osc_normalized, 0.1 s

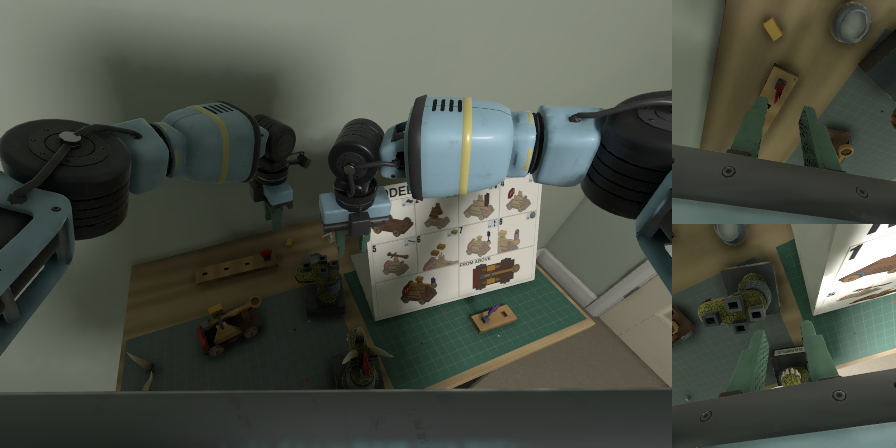R 446 -33 199, -1 0 -100, 18 -98 0, 32. L 569 143 141, -7 12 -99, -87 -50 0, 32. Base. Camera 88 0 643, 68 0 -73, -1 -100 0

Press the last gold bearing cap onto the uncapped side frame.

[0.000, 0.000, 0.000, 0.000, 0.000, 0.000, 0.42, 0.010, -0.005, -0.022, 0.023, 0.008, -0.239, 0.42, 0.000, 0.000, 0.000]
